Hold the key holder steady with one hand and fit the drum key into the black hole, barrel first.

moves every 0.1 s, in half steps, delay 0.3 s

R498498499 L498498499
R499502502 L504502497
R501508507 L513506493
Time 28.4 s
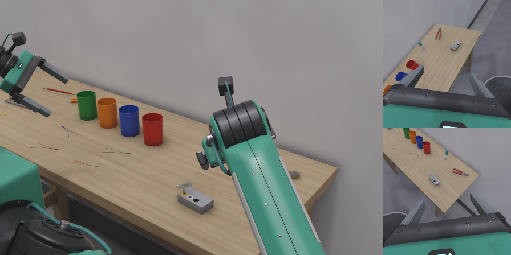C527 R519616451505563577593469519110e538630332 L416621529577563509480537409110e296637534

R501520519499498502500 L528514491497494501500
R501534531498494503500 L544524490495486502500
R501548544495488504500 L561536489492480502500
R499558555494482506468 L575542485489472503460
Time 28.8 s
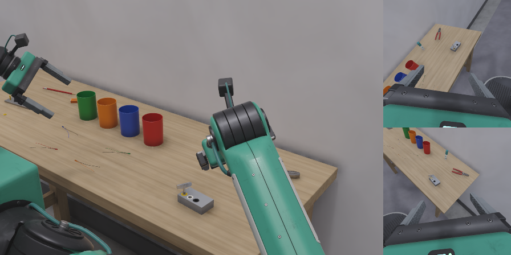C527 R519618453505564577593469519110e538630333 L418622528577563509480536409110e298638535

R500564562493480508500 L580544483486468504460
R500566562493480508500 L578546484486468504460
R498568561493480508500 L576548483486468504469
R496566560494482506500 L573546484486468504500
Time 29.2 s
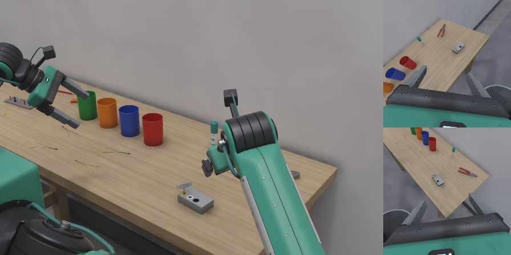C527 R520629464494567574592474530094e541639343 L433630526573566517496529404087e316644542

R496568560493482508500 L575548485486468504500
R496568560493480508500 L575550485486470504500
R494568561493480508500 L575552485486468504500
R495568559493480508500 L574552486487468502500
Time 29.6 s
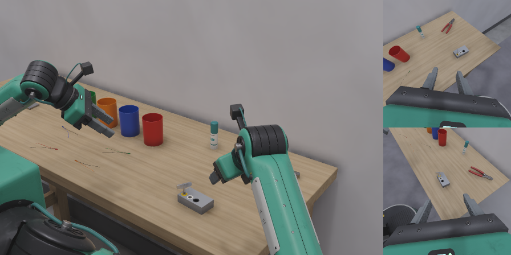C527 R520645478480570569588482545078e541650357 L450641522565571526519518404045e342651546

R493570558493480508500 L573554488487468502500e581510481
R489568556494482506500 L570556489486470504500e571490487
R488570555494482506500 L569558491486470504500e568480490
R487570552493482508500 L566562493486468504500e562488487
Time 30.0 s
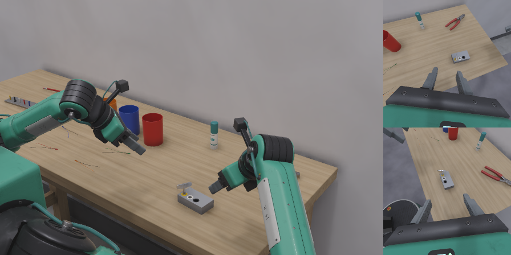C527 R519661491464572560580490559078e539659372 L468653520556576533541509409045e364657542

R484564546494484506500 L558560498489472503500e553488486
R482554536496488503500 L546556503492480502500e537498487
R485538523497494501500 L529544505493488501500e520508488
R488522514 L513530505e507512492
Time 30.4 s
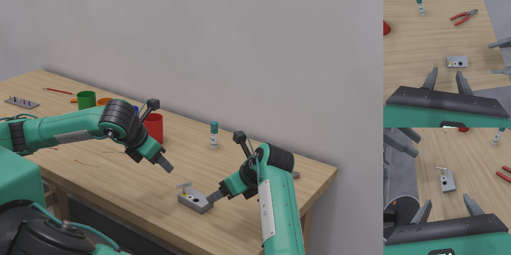C527 R517677504452572550571498570078e536665386 L483667518545581537562502421045e380654539

R492510507 L504514505
R495504502
hold
hold
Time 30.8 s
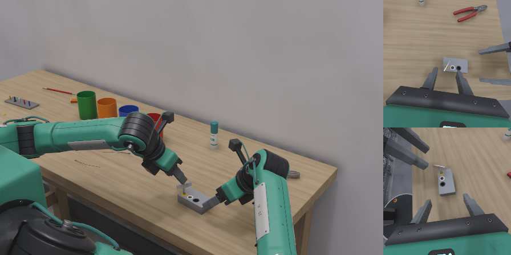C527 R514685508449572547568500573078e533668392 L489676519541583538568500426045e386655537

hold
hold
hold
R497494498 L497496498
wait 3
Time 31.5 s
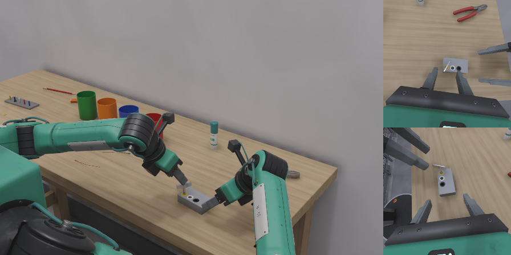C527 R514685509449572547568500573078e532669393 L490676519541583537567500426045e385655537

R494504503 L499504502
R488510509 L503512504
R480518516 L509522509
R476526523502500501500 L515532515
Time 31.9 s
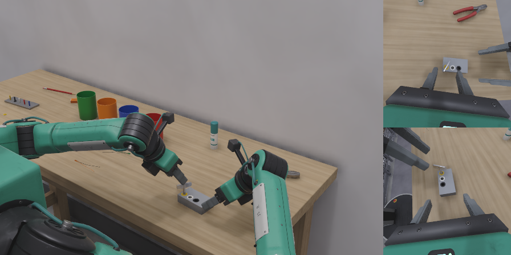C527 R514685508450572547568500573078e533668392 L490676519541583537567500426045e385655537

R472530526 L516536516
R473530524500500500486 L516534513503500499492
R479524518 L510526510
R485514510 L505514507
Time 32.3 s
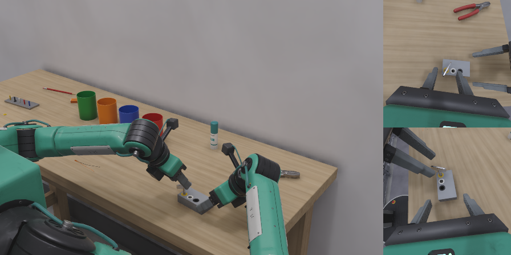C527 R510690513449572548568500573078e531671395 L492682522541583537567500426045e386657536

L501506503
hold
L498498499
R498498499500500500460
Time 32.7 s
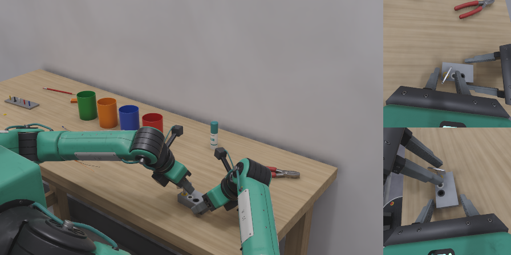C527 R506695516449572547568500573064e528673399 L495687524541583538567501426037e386659535

R498498499500500500460
R498498499500500500490
R498498499500502500490
R498498499500502500490
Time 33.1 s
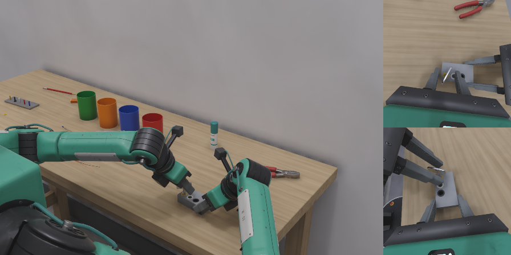C527 R506695516449572547568500573050e528673399 L495687524541583538567501426037e386659535

hold
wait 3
L498498499500500500463
hold
hold
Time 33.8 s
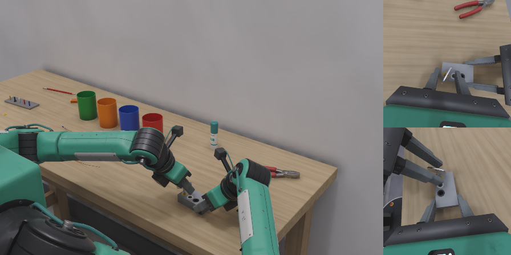C527 R506695516449572548569500573050e528673398 L495687524541583538567501426037e386659535

hold
hold
hold
L498494499
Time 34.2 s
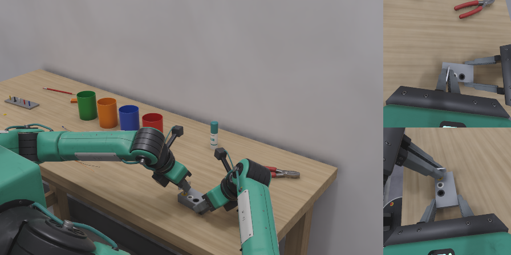C527 R506695516449572548569500573050e528673398 L495687524541583538567501426006e386659535

L498486499
L498478499
L497470498
L504468493
L515472481
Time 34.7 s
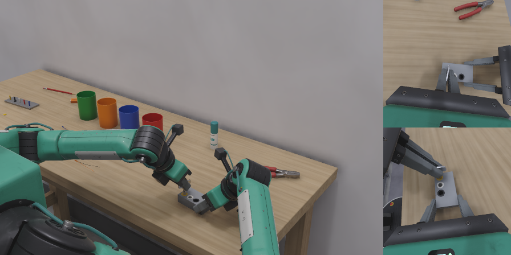C527 R506695516449572548569500573050e528673398 L495686524541583538567501426006e386659535

L526480471
L533490466
L527500472
L515506481
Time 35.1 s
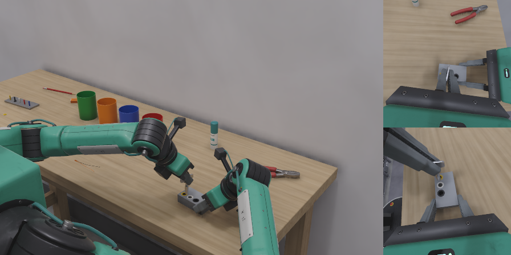C527 R506695516449572548569500573050e528673398 L498680521541583538567501426006e389656535

L504508493
L499506497
hold
hold
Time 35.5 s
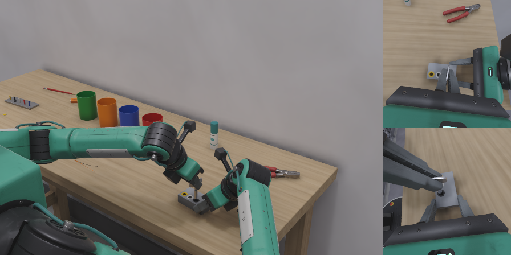C527 R506695516449572548569500573050e528673398 L503680516541583538567501426006e396655531

hold
L497500501
L497502501
L497504501
L497504501
L498506499
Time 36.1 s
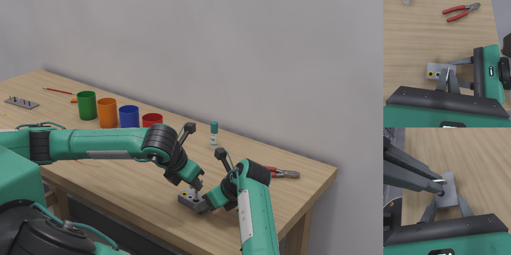C527 R506695516449572548569500573050e528673398 L503681516541583538567501426006e396656531

L497506498
L497508498
L497508501
L497508501
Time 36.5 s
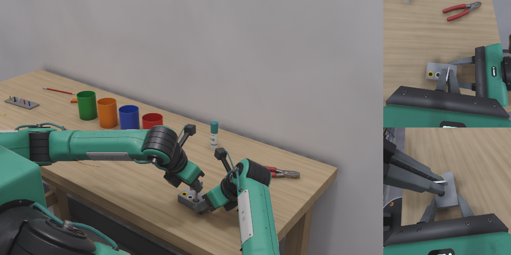C527 R506695516449572548569500573050e528673398 L503683517541583538567501426006e396657531

L498508499
L497508498
L497508498
L498508499
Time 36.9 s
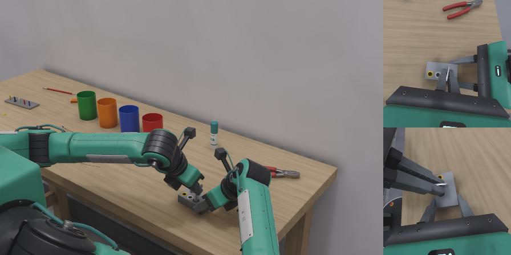C527 R506695516449572548569500573050e528673398 L503685517541583538567501426006e396658531

L498506499
L498502499
hold
hold
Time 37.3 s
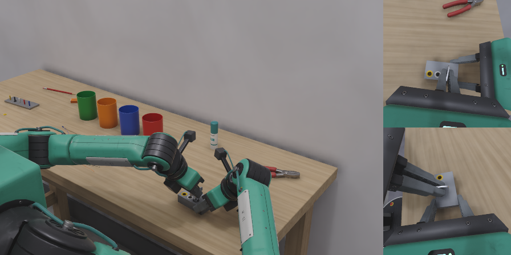C527 R506695516449572548569500573050e528673398 L503687517541583538567501426006e395659530

L498498499
hold
hold
hold
R497498501500500500525 L498498499500500500522
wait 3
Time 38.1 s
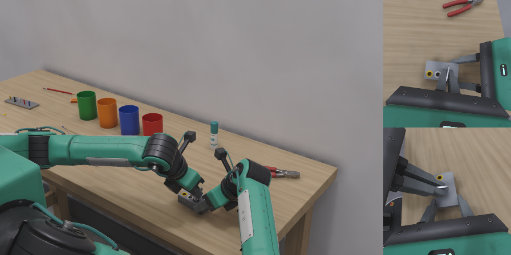C527 R506695516449572548569500573050e528673398 L503687516541583538567501426009e395659530

R499494497 L496494500
R504486493 L491488495
R512472486 L487474490498500499500
R521452475 L479452484
